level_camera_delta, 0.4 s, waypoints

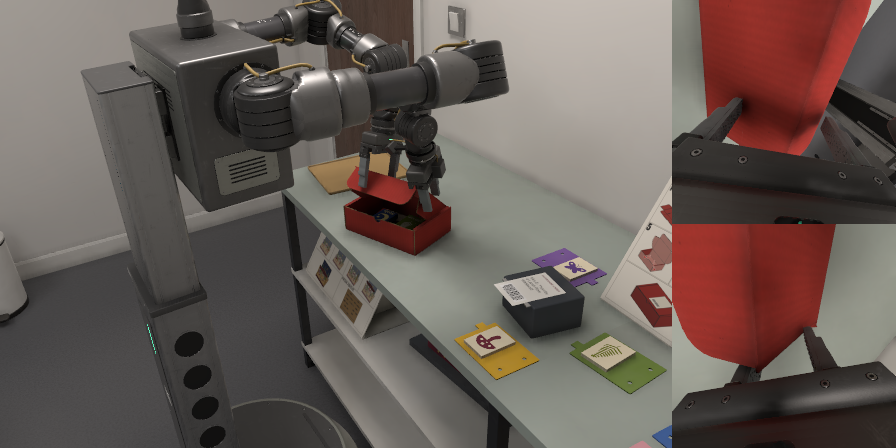R 173 687 1329, 18 97 19, 43 -25 87, 50. L 50 662 1406, -18 96 -19, -66 -27 -71, 104. Base. Camera 809, -4 48 87, 100 8 0

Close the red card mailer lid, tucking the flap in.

R500501500500500500499 L498505499504500495465 B500500500
